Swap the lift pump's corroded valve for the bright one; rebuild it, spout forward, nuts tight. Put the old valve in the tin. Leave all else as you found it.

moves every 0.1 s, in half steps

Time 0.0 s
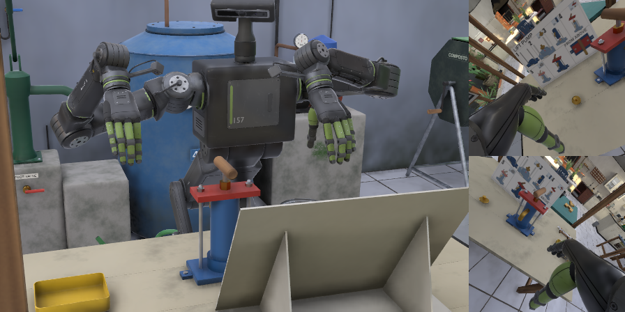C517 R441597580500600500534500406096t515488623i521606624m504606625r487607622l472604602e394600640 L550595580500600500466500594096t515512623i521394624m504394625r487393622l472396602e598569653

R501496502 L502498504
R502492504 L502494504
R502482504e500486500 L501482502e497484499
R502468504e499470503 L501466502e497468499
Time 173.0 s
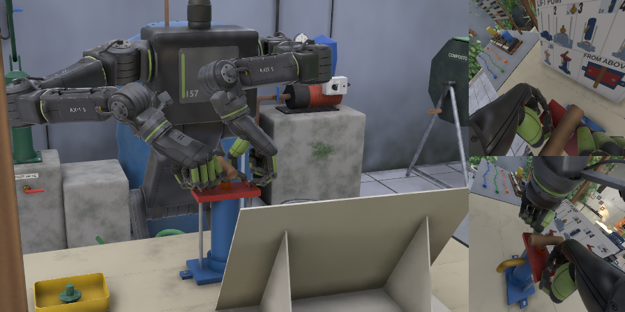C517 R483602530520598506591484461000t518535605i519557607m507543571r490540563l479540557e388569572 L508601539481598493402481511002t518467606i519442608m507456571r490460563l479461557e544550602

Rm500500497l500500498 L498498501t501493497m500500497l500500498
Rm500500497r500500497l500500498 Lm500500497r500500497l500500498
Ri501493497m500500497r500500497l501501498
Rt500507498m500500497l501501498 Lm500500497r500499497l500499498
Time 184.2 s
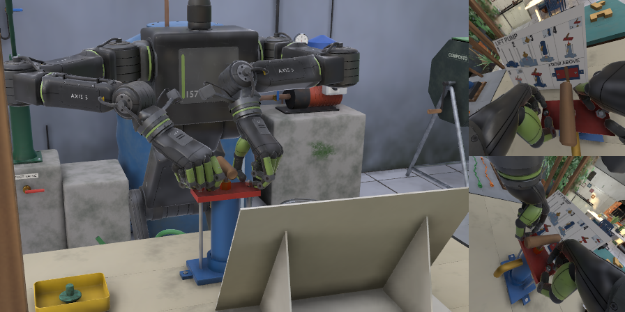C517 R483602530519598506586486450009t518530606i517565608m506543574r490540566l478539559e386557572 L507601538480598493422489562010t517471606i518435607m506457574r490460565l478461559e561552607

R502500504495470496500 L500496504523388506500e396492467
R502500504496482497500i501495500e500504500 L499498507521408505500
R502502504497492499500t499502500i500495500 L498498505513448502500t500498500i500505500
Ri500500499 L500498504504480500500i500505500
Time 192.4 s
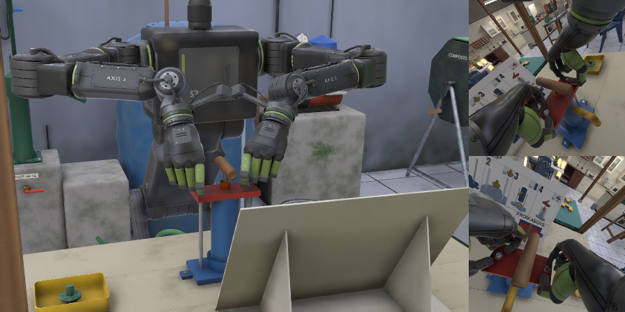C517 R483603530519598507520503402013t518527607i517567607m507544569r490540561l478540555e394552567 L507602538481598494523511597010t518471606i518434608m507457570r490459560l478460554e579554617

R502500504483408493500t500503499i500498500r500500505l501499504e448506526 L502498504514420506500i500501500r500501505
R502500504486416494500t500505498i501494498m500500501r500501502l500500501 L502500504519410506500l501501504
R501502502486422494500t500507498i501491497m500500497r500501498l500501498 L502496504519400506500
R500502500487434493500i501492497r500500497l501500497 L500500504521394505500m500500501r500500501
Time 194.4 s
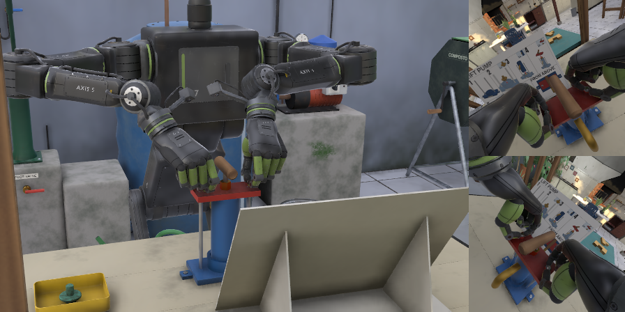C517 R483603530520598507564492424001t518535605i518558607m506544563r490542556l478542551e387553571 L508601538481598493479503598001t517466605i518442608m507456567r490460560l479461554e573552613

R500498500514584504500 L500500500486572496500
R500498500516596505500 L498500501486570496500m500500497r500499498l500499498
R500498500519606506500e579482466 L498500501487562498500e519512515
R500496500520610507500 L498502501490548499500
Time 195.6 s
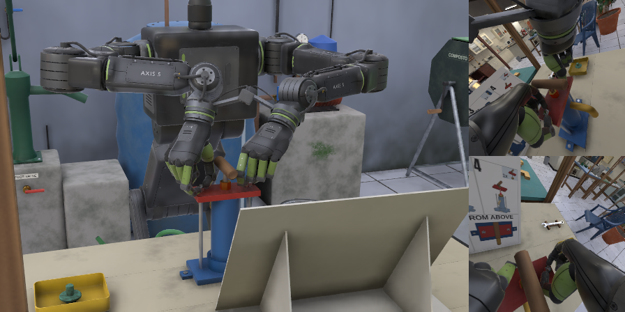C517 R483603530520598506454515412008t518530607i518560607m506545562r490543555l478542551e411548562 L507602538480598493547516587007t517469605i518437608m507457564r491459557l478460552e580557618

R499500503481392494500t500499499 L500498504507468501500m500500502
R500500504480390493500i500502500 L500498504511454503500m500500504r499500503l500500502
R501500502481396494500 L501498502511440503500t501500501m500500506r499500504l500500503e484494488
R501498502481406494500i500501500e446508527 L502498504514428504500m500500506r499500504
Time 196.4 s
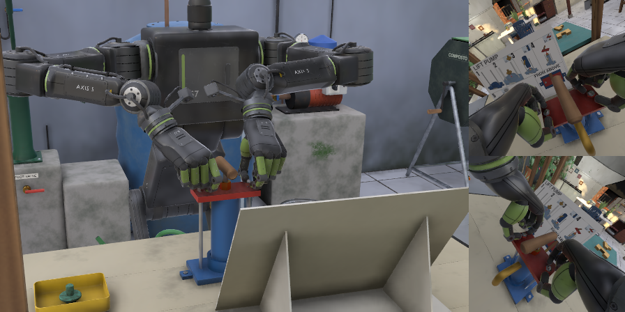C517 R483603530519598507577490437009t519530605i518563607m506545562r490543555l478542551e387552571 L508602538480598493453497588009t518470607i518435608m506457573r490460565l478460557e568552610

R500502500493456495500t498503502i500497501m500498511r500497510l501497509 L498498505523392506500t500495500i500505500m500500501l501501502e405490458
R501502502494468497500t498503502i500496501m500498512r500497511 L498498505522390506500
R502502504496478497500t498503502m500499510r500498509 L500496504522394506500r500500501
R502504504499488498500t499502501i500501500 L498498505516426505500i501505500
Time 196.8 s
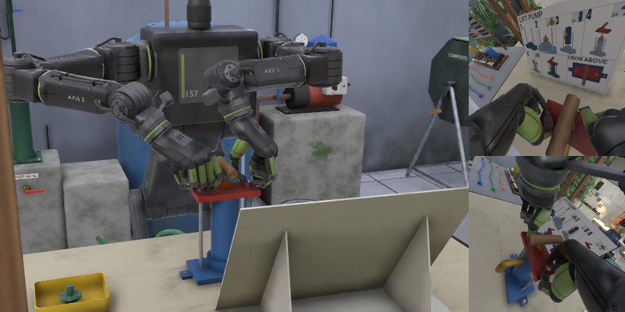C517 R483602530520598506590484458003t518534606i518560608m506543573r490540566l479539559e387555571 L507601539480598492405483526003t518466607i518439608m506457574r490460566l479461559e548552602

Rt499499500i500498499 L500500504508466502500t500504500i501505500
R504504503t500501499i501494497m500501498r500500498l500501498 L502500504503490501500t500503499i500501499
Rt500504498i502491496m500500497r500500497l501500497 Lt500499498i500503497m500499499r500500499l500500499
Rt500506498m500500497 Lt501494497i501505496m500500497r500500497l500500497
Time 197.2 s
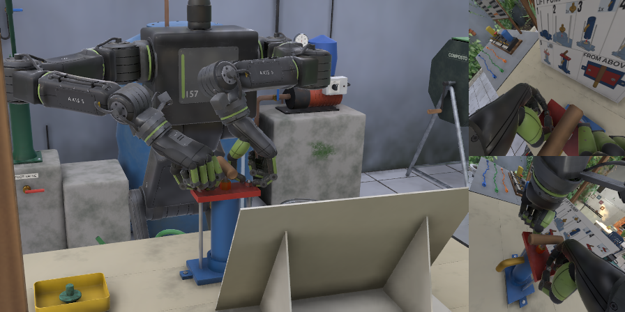C517 R483603530520598506590484460002t518534605i518559607m506543573r490540565l479539559e387556571 L507602539480598493402481510004t518469606i518441608m506457574r490460566l479461559e544553601

Rt500507498i501492497m500500497r500500497l501500497 Lt501492497i502507496l501500497
Ri501492496m500500497r500500497 Li502508497m500500497r500500497
Rm500500497l500500498 Lt501493497m500500497r500500497l501499498
Rt501507498m500500497r500500497l500500498 L499498503499504498500t501494498m500500497l500500498
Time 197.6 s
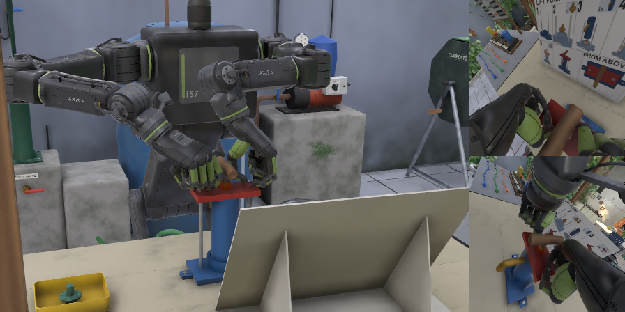C517 R483603530520598506590484460001t518535605i518558608m506543569r490540561l479539555e387556571 L507602539480598493402481511002t517466605i519442607m506457570r490460563l479461556e544553602

L499498503495528498500i500508496m500500497r500500497l500500498e523488506
Rm500500497r500501497l500501498 L501498502489558497500t501493497m500500497r500500497l500500498
R501502502503510501500 L503500501484584495500i501509495m500500497l500499498
R500502500504522503500 L503500501481602494500t501495497i502508496m500500497r500499497l500499498
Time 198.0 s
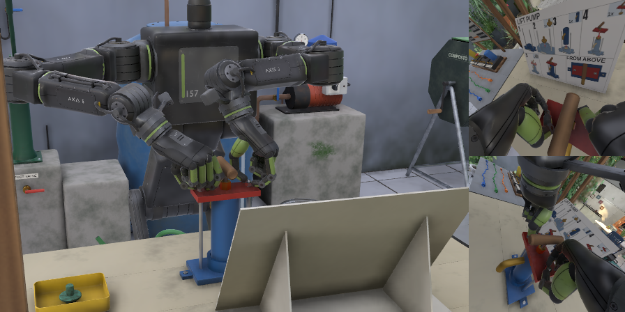C517 R483603530520598506589484458001t519535605i518559608m506543565r490541558l479540553e387555571 L507601539481598493413486547001t517466606i518441608m506457566r490460559l479460553e554551604

R498502501506538503500m500501498r500501498l500501498 L503500501478610494500t501494497i502508495l500499498e592506537
R497502499511552503500 L500500500478608494500t501493497i501509495m500499498
R497502499514562504500 L500500500481596494500r499499499l500499499e571510539
R496500497514570504500m500501499r499501499l500501499 L500500500484582495500m500499499
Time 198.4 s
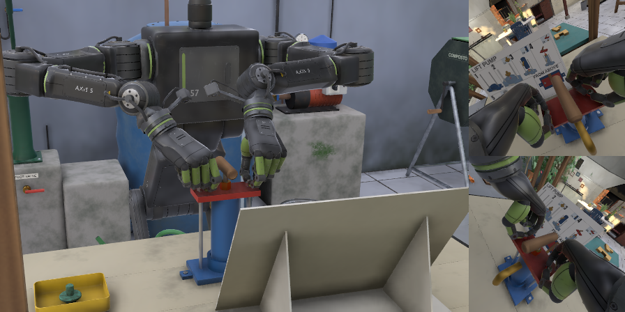C517 R484603530520598506575489434000t519536605i519558607m506544563r490542556l478541551e387552572 L508601538481598493464499593002t518466605i518442608m506456563r490459557l479459552e572552612

R496498497514578504500 L500500500485574497500
R496498497516592505500 L498500501485570497500r500499499
R495498498519602506500e566482471 L498500501486566496500e525510516
R495496498519608506500t499507497i501493497r500501500 L498500501489556497500
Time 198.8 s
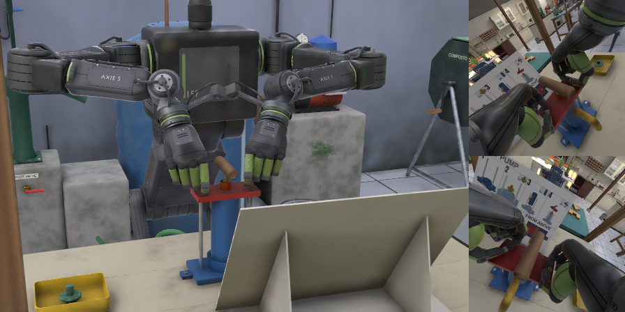C517 R484603530520598507524502403000t519536605i519557607m506545563r490542556l478542550e396549567 L508601538481598493518511598002t517465605i518441608m506455563r490458556l478458551e579555618

R495496498519610506500 L498500501492542498500
R496496500521612505500e598484475 L498500501495530498500
R496498502519606506500t500506497i501495498 L498500501496520500500t501495498i502507496r500499500
R496498505514570506500t500502498i500499499 L498500501498510501500t500498500i500502499r500499500
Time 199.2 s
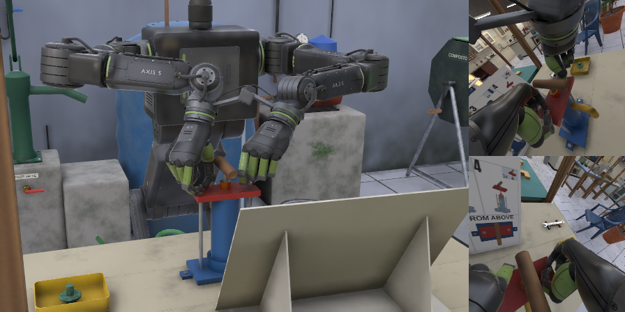C517 R484603530520598505439517423000t519535606i519556607m506545562r490543556l478542550e415546562 L508601538481598493547516587002t518466605i518442608m506455563r490458556l478458551e580557619

R496498505t501499500i500502500 L498500501500504500500t500501500i500499500r500501500
R496500505497478499500t501496501i500504499 L496500502t500503500i499496500r500501500
R495500503489442497500t500494502i499506500 L496500502500496500500t499505500i499494500
R496498502486414494500t499494500i499508500m500499505r500498503l500498504 L497498504503488501500t500504500
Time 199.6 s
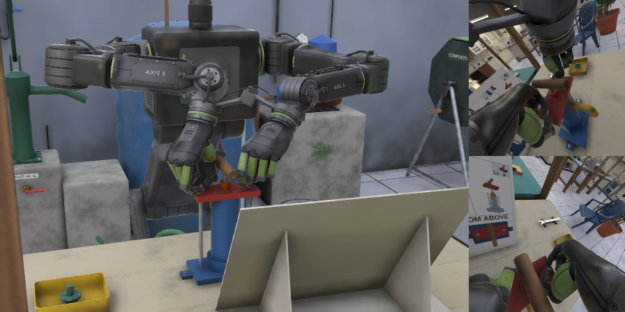C517 R483603530519598506440517422003t520533607i519558607m506545562r490543556l478542550e413547562 L508602538480598493548516586005t518467605i518439608m506455563r490458556l478458551e580558619

R498498501483396493500t498495500i498509501m500498507r500496504l500499503e408510523 L499498503504476500500m500501504r500500503l500501501
R501500502481388494500t499499499i499507501m500499508r500499505l501498506 L499498503507462501500t500500501i500499500m500502507r500501504l501502505
R502500504478388494500i499504501m500500506r500499503l501499502 L501500502511448503500t500500501m500501509r500503505l500501504
R502500504480396493500m500500505r500500502l501498503e428518532 L501498502514434504500r500501506l500501503e482504483
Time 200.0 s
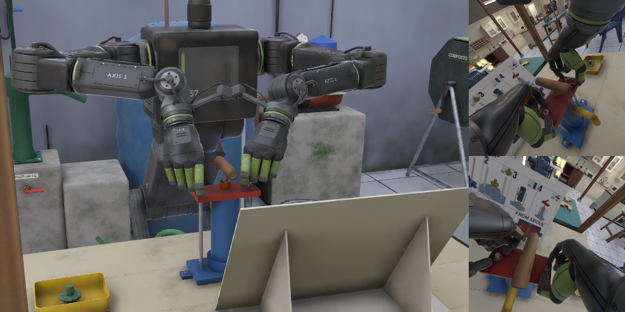C517 R483603530519598507509505401012t518528607i517566607m506544570r490540560l478540555e395550568 L507602538481598493529512595009t518470606i518436608m506457568r490459559l479460554e579555618

R502500504483408493500r500500505l501499504e448506526 L502498504514424504500m500499504l500500502
R502500504486418494500t499503499i500496499m500500501r500500504l500500503 L502498504516414505500r500499503
R502502504486424494500t499506498i501493497m500500497r500501500l500501499 L502496504519406506500m500500502r500500502l500500502
R501502502486434494500t499507498i501491497r500500497l501500497 L499498503519400506500
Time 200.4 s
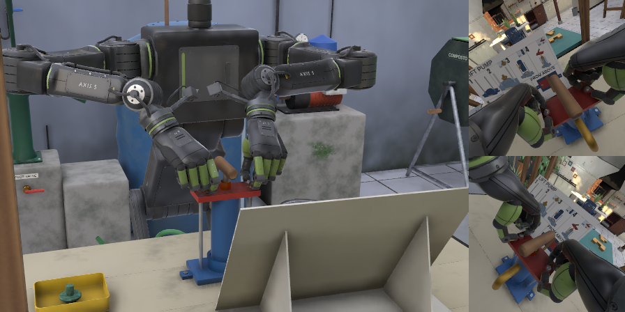C517 R483603530519598507567493426009t519531605i517566607m506543573r490540565l479539559e387551571 L508602538480598493471501596009t517470606i518435608m506456573r490460565l478460557e570554611

R503500501488446495500i501494498m500500497r500500497l501501497 L499498503521394505500m500500501l500500502e411484457
R503498501491458496500t499501501i500498500m500500497r500500497l501501498e504510498 L498498505523390506500t500495500i501505500r500500501l501501502
R504500503494470497500t500504500i501497499m500500497r500500497l501501498 L498496505523390506500e395490466
R505500502496480497500m500500497l500500498 L498496505519406506500i500505500e406492473
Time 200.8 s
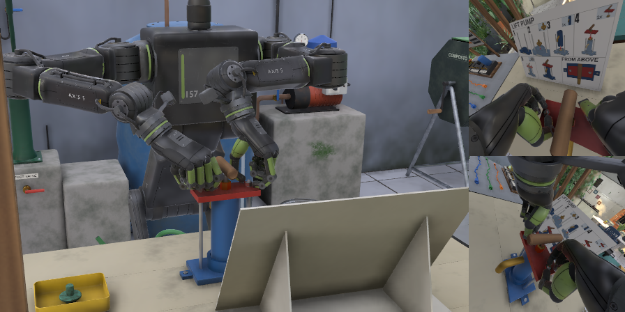C517 R483603530519598506589485456002t519535604i518561606m506543569r490541561l479540555e387553571 L507602539480598493408484537004t517467606i518439608m506457574r490460566l479461559e551552603

Rt500506499i501494498m500500497r500501497l500500498 L500498504513442502500i500505500e441490488
Rm500500497l500500498 L500498504505476502500t500499500i500501499
Rt499506498m500500497r500501498l500501498 Lt500499500
Rt500507497i501494498r500501498 L500500504497512499500t500501499i500503498r500500499
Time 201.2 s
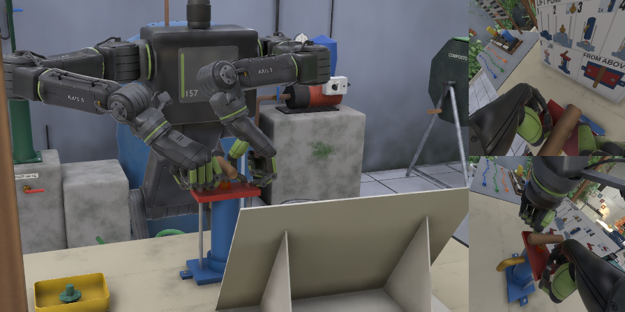C517 R483603530519598507590485460001t519536605i518560606m506544565r490541558l479540553e387554571 L507601539481598493402481510002t517465607i518440608m506457574r490460566l479461559e544551602

Rm500501498 L502500504492540498500t500498497i501507497m500500497r500500497l500499498e533492507
R504502503499504498500l500501499 L503498501486570496500t501494496i502510496l501500497
R504500503500514500500m500501499r499501499 L503498501484592495500m500500497r500500497
R503502501503526501500 L503498501481604494500t501493497m500500497r500500497l501500497
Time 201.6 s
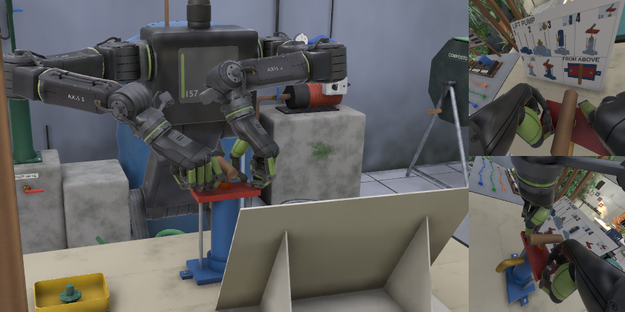C517 R483603530519598506588486456001t518536605i518560607m506545563r490542556l478542551e387553571 L507602539481598493417487554002t517466605i519441608m506457571r490460563l479461557e556549605

R503502501507540501500 L501500502478610494500t501492497i501509495m500500497r500500497
R501502502510554501500 L500500500478604494500t502492497i501509495m500500497r500500497l500500498
R501500502511566503500 L500500500481590494500m500500497r500500497l500500498e566516537
R502500499511572503500 L500500500485578497500
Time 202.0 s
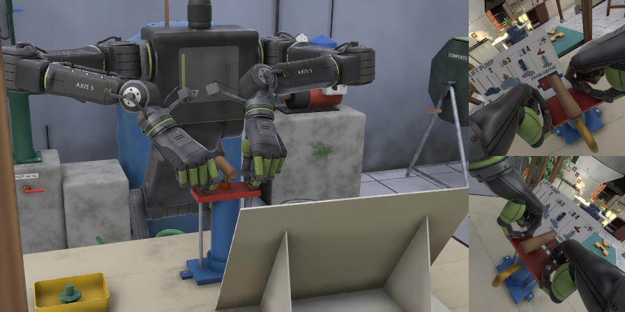C517 R483603530519598507566492426001t518536605i519560607m506545563r489543556l478542551e387549571 L508601538481598493476502597001t517465605i518441608m506457568r491460560l479461554e573552613

R502498499514582504500 L500500500486574496500m500500497r500499497l500499498
R500498500516594505500 L498500501486572496500e530512522
R502496499518604504500t501508497 L498500501487564498500m500500497
R502496499519608506500 L498500501490550499500m500499498r499499499l500499499
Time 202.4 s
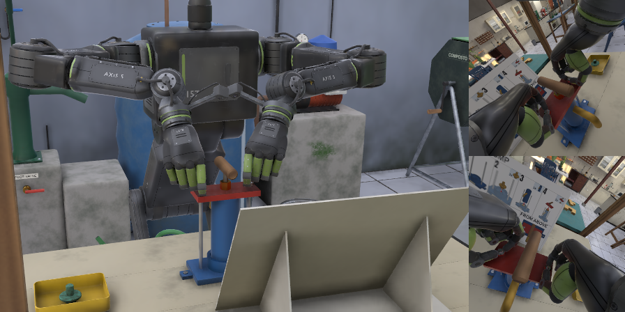C517 R483604530520598507506506400001t518535605i519558606m506545563r489543556l478542551e398547567 L508601538481598494528512595001t517465605i518441608m506456565r491459557l479460552e579555618

R500496500519610506500e600480471 L498500501492536498500
R500496500520610507500 L498500501493526499500
R500496500517592507500 L498500501496518500500i502510494m500499499r500498499l500499499
R500498500511554503500
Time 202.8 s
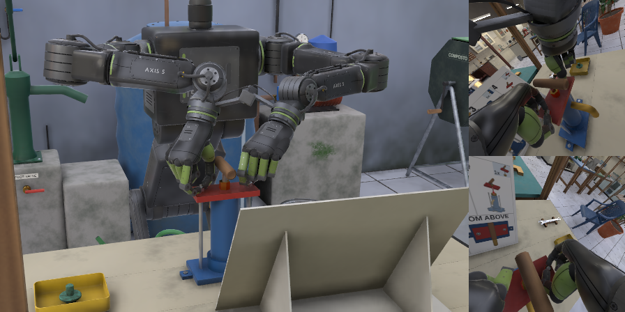C517 R483603531520598506435517426001t518536605i519559607m506545563r489543556l478542551e417545562 L508601538480598493547516587002t517465605i518441608m506455563r490458557l478459551e580557619

R497498499504520500500
Lt501493498
hold
hold
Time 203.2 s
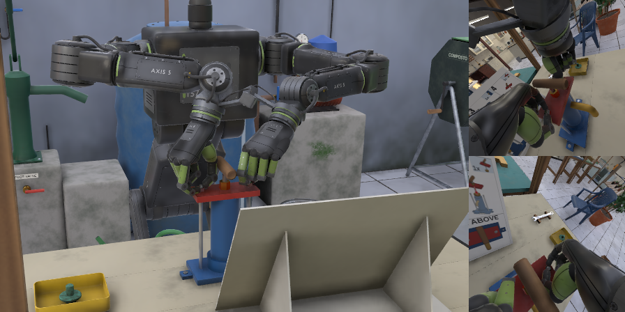C517 R483603531520598505429518432001t517536605i519559607m506545563r489543556l478542551e419545562 L508601538480598493548516586002t517465605i518442608m506455562r490457556l478458551e581557619

R500500500t501505498i500497499 Lt501496499i501506497
R500500500500496500500t500501500i500499500 L499500503t500499500i500501500
R500500500497470499500t500498500i500502500 Lt500502500i500498500
R500500500492440498500t500496500i500505499e452498508 L499500503500498500500t500505501i499496500
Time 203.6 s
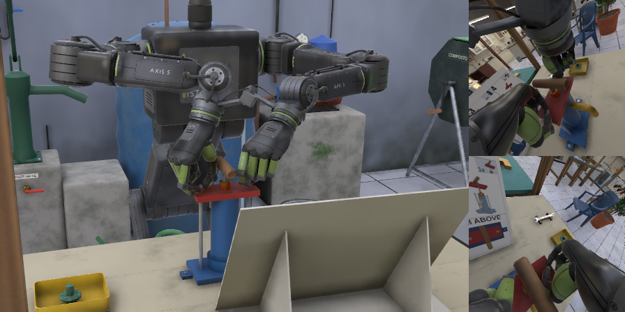C517 R483603530520598506435517426002t517535606i519559608m506545563r489543556l478542551e417545562 L508601538480598493548516586003t517466606i518441609m506455562r490457556l478458551e581557619

R499500498486412494500t500495501i500505500 L499500503502488499500t500506501i499495500
R498500501481396494500 L501498502504476500500t500503500
R499500503479388495500t500498500e404516529 L499498503508462502500i500498500e493478492
R500500504481388494500 L500498504511450503500i500498499m500501504r500500503l500501503
